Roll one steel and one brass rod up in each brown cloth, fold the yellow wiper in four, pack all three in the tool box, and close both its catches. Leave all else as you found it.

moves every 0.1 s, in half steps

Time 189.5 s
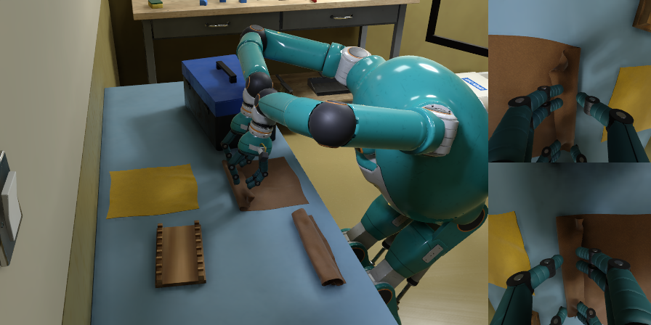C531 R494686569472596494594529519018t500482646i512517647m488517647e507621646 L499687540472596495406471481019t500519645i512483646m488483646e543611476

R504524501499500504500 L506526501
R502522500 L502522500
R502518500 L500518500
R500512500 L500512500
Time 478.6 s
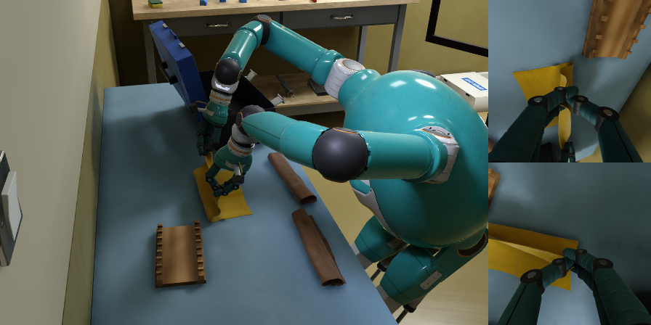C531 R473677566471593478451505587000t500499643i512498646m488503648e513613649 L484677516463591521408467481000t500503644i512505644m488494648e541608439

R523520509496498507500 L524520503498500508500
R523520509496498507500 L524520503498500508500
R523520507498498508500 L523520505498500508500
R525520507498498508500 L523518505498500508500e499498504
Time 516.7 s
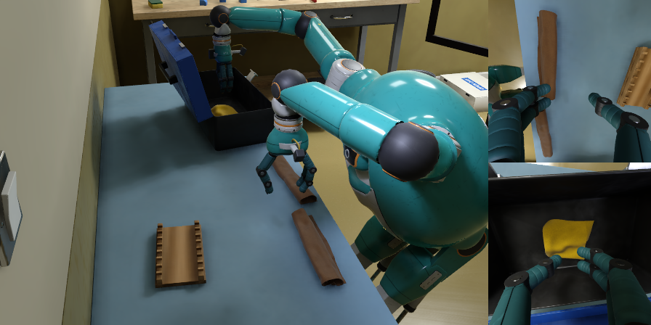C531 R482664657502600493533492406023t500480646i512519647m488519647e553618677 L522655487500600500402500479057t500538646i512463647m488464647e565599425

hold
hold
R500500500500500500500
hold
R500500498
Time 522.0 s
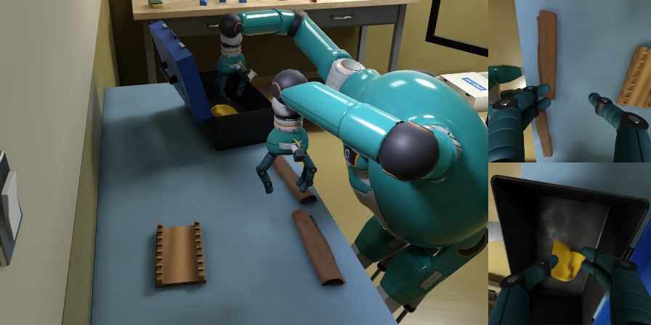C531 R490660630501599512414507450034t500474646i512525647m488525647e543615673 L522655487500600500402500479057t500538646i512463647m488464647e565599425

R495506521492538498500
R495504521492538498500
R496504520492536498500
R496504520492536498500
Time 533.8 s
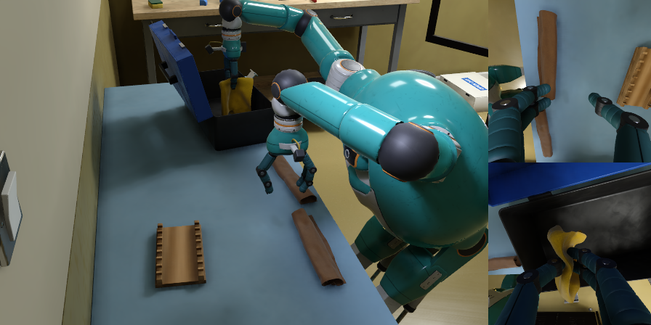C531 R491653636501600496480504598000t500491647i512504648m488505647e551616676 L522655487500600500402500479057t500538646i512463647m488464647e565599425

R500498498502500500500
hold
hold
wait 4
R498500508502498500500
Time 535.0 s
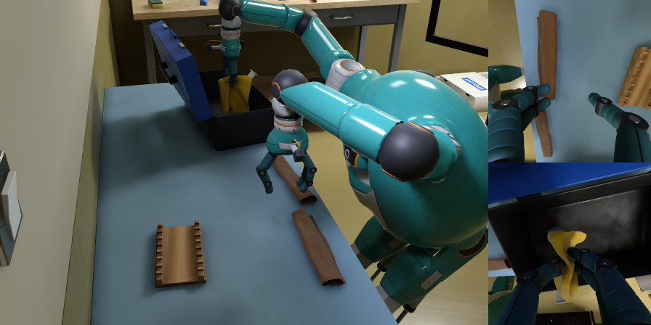C531 R489653642500600502478498597000t500491647i512504648m488505647e551616676 L522655487500600500402500479057t500538646i512463647m488464647e565599425

R482502555518494504500
R479502559517494506500
R479504559517494506500
R481506559518496504500
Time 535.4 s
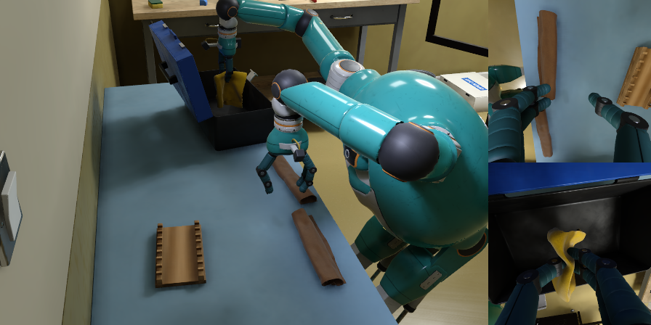C531 R485653653496599512474487596000t500491647i512504648m488505647e552616676 L522655487500600500402500479057t500538646i512463647m488464647e565599425

R481506559518496504500
R479508557517496506500
R480508555515496505500
R483508551513496505500e502506502
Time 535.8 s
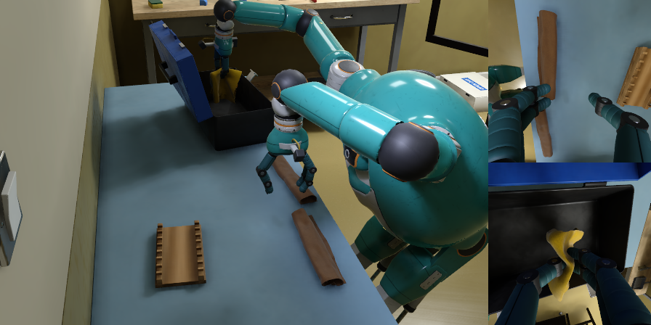C531 R480655667492596525472474592000t500491646i512504648m488505647e553616676 L522655487500600500402500479057t500538646i512463647m488464647e565599425

R484508546511496505500
R486506538509498504500
R488506534510498502500
R490504528508498502500
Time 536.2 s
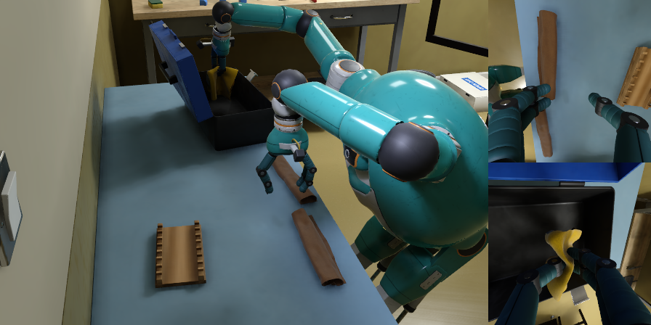C531 R477656676489594532471466589000t500491646i512504648m488505647e553616677 L522655487500600500402500479057t500538646i512463647m488464647e565599425

R493504521506498501500
R495502515506500501500
R495502511503500503500
hold
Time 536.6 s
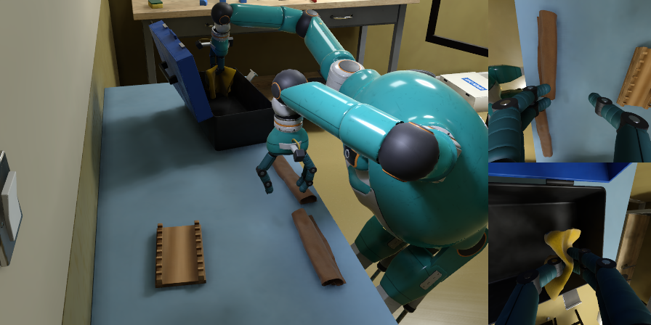C531 R475657679488593535470463588000t500491646i512504648m488505647e553616677 L522655487500600500402500479057t500538646i512463647m488464647e565599425

hold
hold
hold
hold
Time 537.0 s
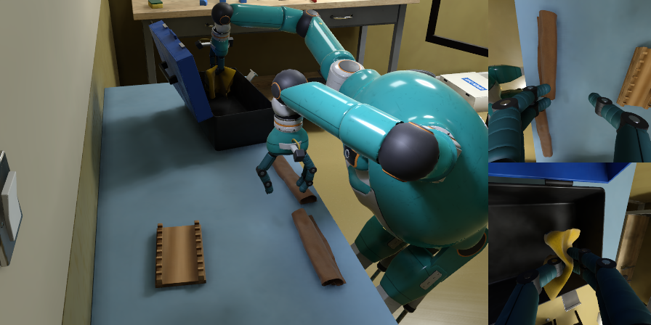C531 R475657680488593535470463588000t500491646i512504648m488505647e554616677 L522655487500600500402500479057t500538646i512463647m488464647e565599425

hold
R500502498
R500506498502500500500
R503512497504500501500
R503518495506500501500
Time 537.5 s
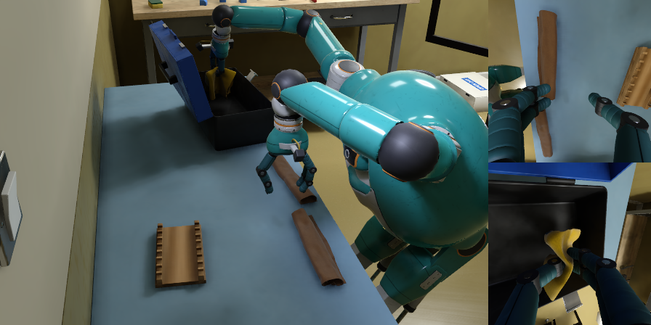C531 R476659679487592537471461587000t500491646i512504648m488505647e554616677 L522655487500600500402500479057t500538646i512463647m488464647e565599425

R502522492506500501500
R502526492508500502500
R505526489507500504500
R505524485507500504500
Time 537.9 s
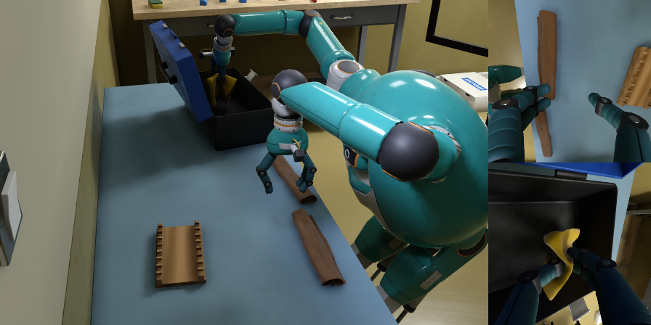C531 R476664677485590542472456585000t500491646i512504648m488505647e555616677 L522655487500600500402500479057t500538646i512463647m488464647e565599425

R508522483508500502500
R507522479508500502500
R507522479507500504500
R509522477507500504500
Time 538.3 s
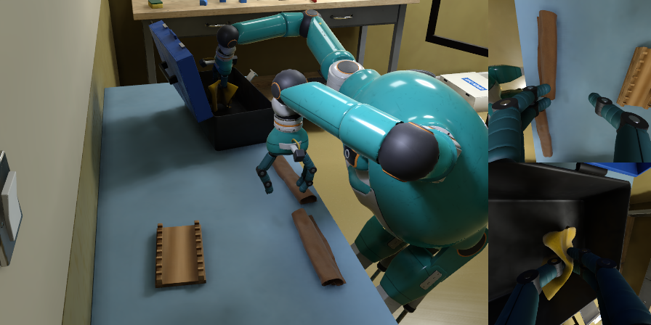C531 R478669673484587547473450582000t500491646i512504648m488505647e555616677 L522655487500600500402500479057t500538646i512463647m488464647e565599425

R509520479508500502500
R509520477508500502500
R509518477508500502500
R509518475506500501500
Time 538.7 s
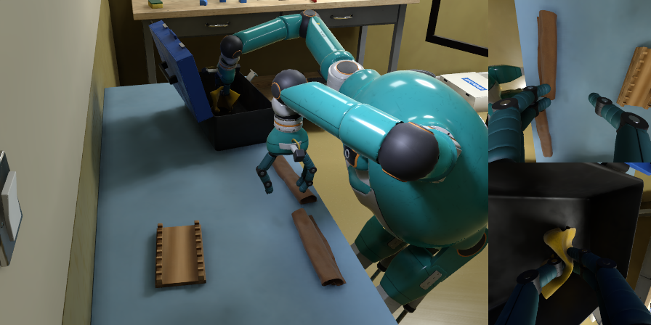C531 R480673669483584552473445579000t500491646i512504648m488505647e553617677 L522655487500600500402500479057t500538646i512463647m488464647e565599425

R509518475505500503500
R509518475507500504500
R509516477508500502500
R509516475508500502500
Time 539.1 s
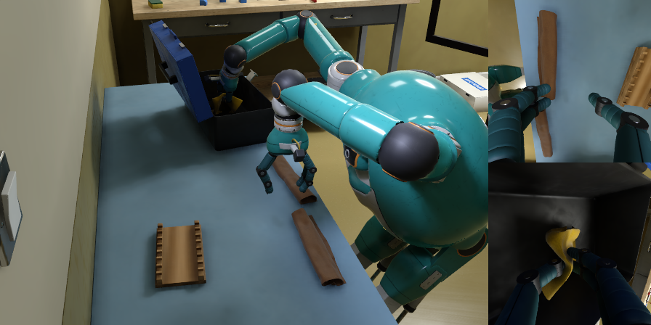C531 R482677663481580557475440576000t500491646i512504648m488505647e551617676 L522655487500600500402500479057t500538646i512463647m488464647e565599425

R507516475508500502500
R509516475506500501500
R509516475506500501500
R509514475505500503500
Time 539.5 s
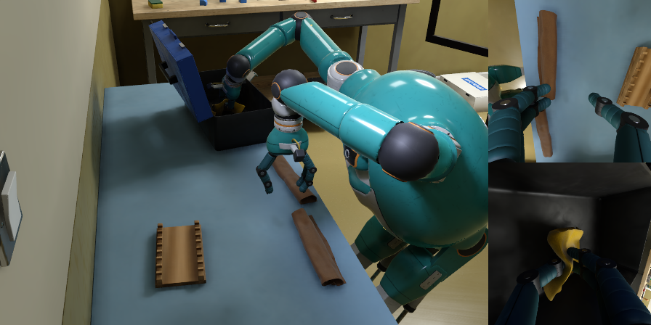C531 R484680658480577560475436573000t500491646i512504648m488505647e547618675 L522655487500600500402500479057t500538646i512463647m488464647e565599425

R509512475506500501500
R509512475506500501500
R509512477504500501500
R509510479504500501500
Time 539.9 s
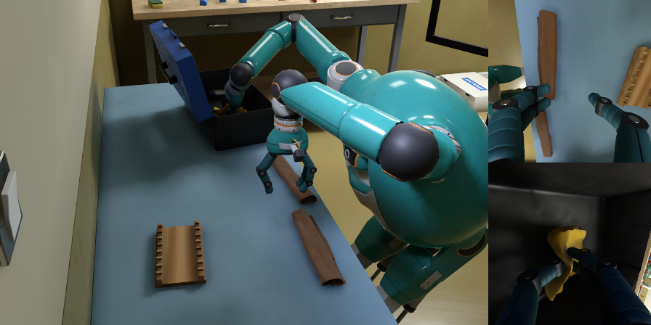C531 R486682653479575563476433571000t500491646i512504648m488505647e542619674 L522655487500600500402500479057t500538646i512463647m488464647e565599425

R506508481504500501500
R506508483
R505508487502500500500
R505506489504500501500
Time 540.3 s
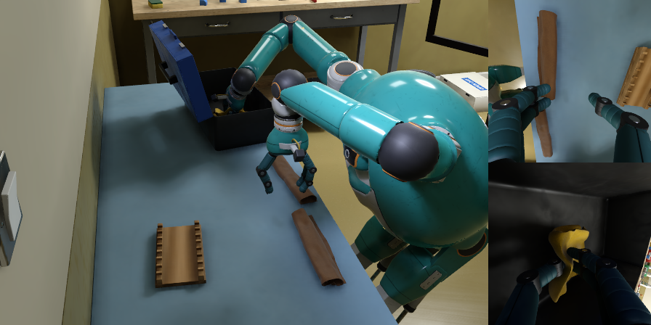C531 R487684650478573565476432569000t500491646i512504648m488505647e539620672 L522655487500600500402500479057t500538646i512463647m488464647e565599425

R504504491
R504504491
hold
R501502496
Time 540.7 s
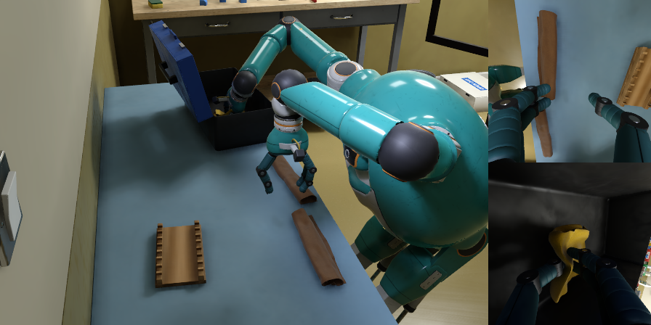C531 R488685648478572565477431568000t500491646i512504648m488505647e537620671 L522655487500600500402500479057t500538646i512463647m488464647e565599425

hold
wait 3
R500502498t500521488i500484491m500485492
R503504495t500509494i500496496m500497497
R504506493t500494498i500510498m500510499
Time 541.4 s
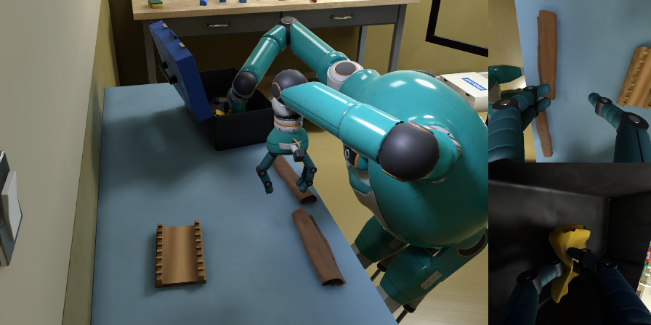C531 R488685648478572565477431568000t500491646i512505647m488505647e536621671 L522655487500600500402500479057t500538646i512463647m488464647e565599425

R504504493t500489499i500514499m500514500e492494492
R501504494t500487500i500515500m500515500e493494494
R502502492500500502500t500492501i500510501m500509501
R503502495i500504501m500503501
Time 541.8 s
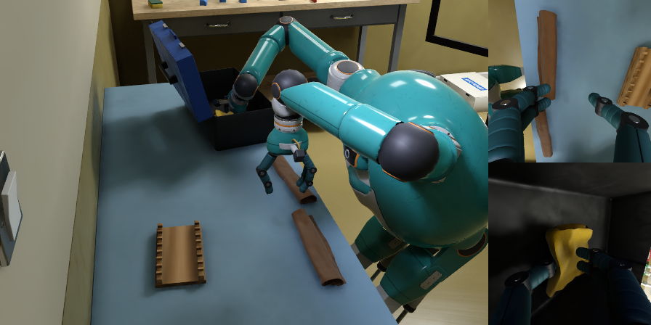C531 R489686646478572566477431568022t500480645i512519646m488519646e535620670 L522655487500600500402500479057t500538646i512463647m488464647e565599425

R501500494
R501500496t500501500i500499500m500499500
Ri500499500
hold
hold
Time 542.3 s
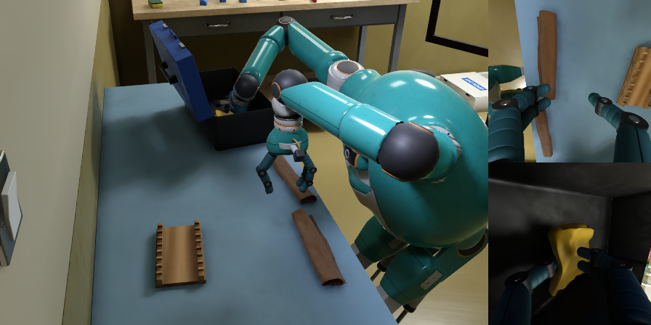C531 R489686645478572565477431569022t500480645i512519647m488519647e534620670 L522655487500600500402500479057t500538646i512463647m488464647e565599425

R501496496498500500500
R504492493494500499500
R505488489491500496500
R505486487487500495500
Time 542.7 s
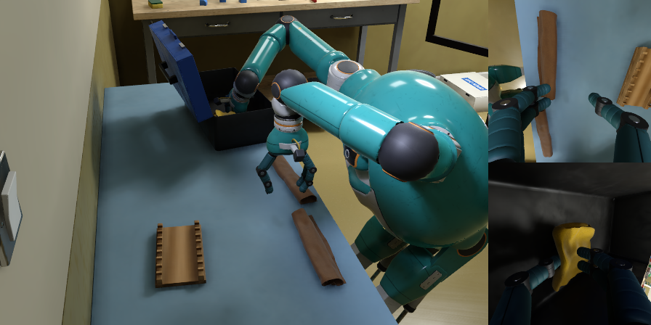C531 R490684643479576562476435572022t500480645i512519647m488519647e536619670 L522655487500600500402500479057t500538646i512463647m488464647e565599425

R505482485485498495500
R505478485483496492500
R504476493482490488500
R500478502483484486500
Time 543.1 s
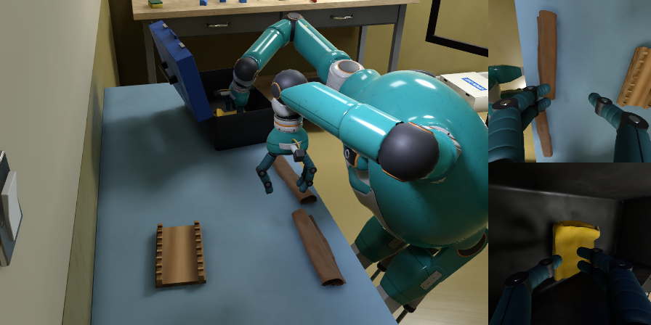C531 R491680641482584551468446578022t500480645i512519647m488519647e540618672 L522655487500600500402500479057t500538646i512463647m488464647e565599425

R498478510483480484500
R498476510483476482500
R497476512482474480500
R495476511482474480500
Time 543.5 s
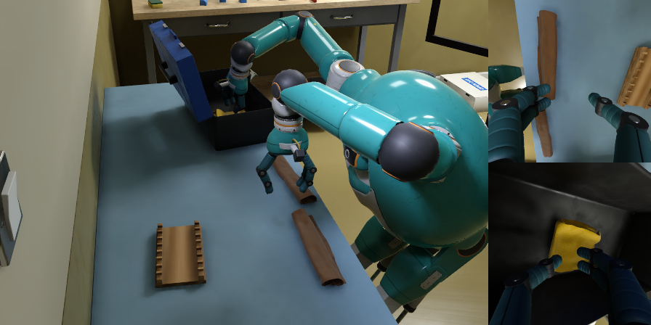C531 R490676643485591538450460577022t500480645i512519647m488519647e549617675 L522655487500600500402500479057t500538646i512463647m488464647e565599425

R495478513485472482500
R495484513487470485500
R495490515490468488500
R494494517492466488500
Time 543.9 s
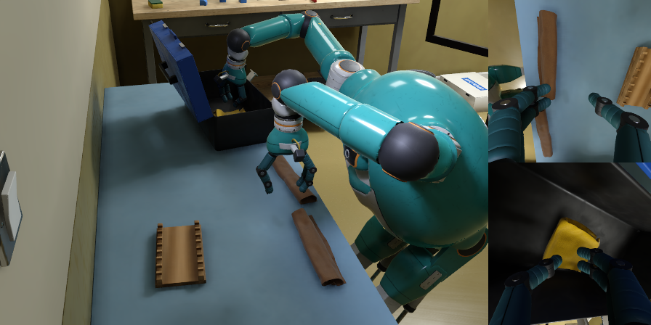C531 R489672645489596525428475565022t500480645i512519647m488519647e553617677 L522655487500600500402500479057t500538646i512463647m488464647e565599425

R494498519494466490500
R494498519494466490500
R494498519494466490500
R494498519494464490500
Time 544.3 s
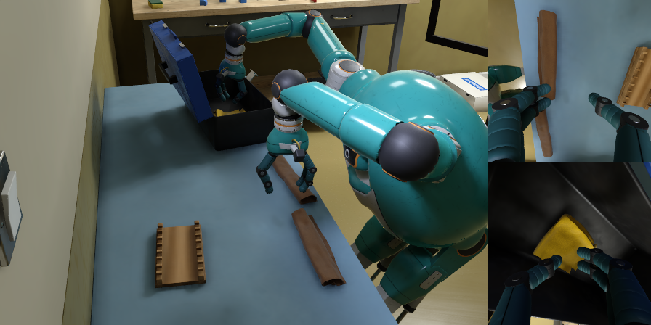C531 R488671649491598518412484545022t500480645i512519647m488519647e556617678 L522655487500600500402500479057t500538646i512463647m488464647e565599425

R494498519493464492500
R492498517493466492500
R492496519494466490500
R492496519494464490500
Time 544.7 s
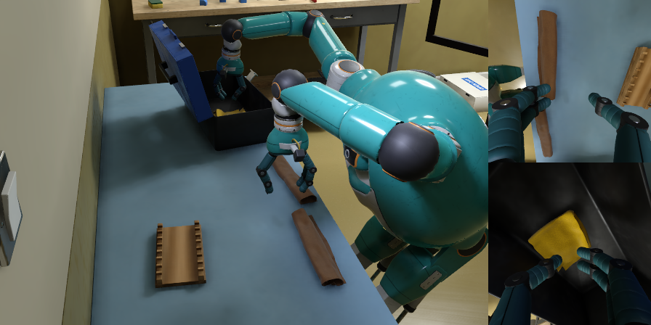C531 R486671653494599511403491521022t500480645i512519647m488519647e558617678 L522655487500600500402500479057t500538646i512463647m488464647e565599425

R494498517494464490500
R494498517493466492500
R492500517493468492500
R492502517495468493500
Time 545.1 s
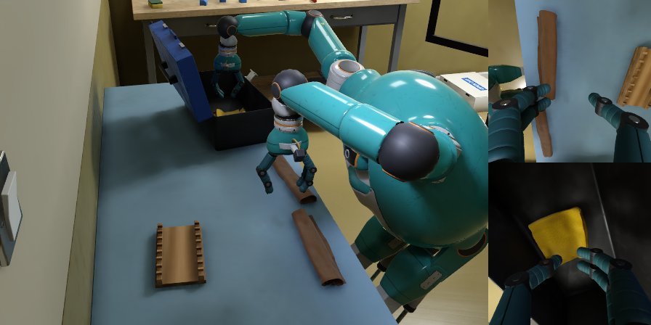C531 R485671657497600505400498496022t500480645i512519647m488519647e557617678 L522655487500600500402500479057t500538646i512463647m488464647e565599425

R494506517497470495500
R494510517497474497500
R495510515496476499500
R495508513498478498500
